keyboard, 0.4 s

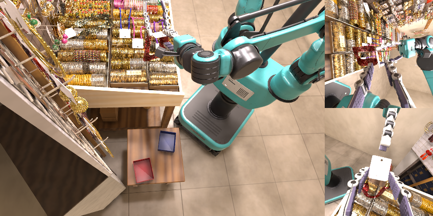R 40 540 581, 25 65 -72, -94 0 -33, 54. L 71 502 498, -28 50 82, -18 -87 46, 32. Camera 1617, 9 90 42, 99 -10 0

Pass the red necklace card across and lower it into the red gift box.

R> x10 L> a9 f16 w25
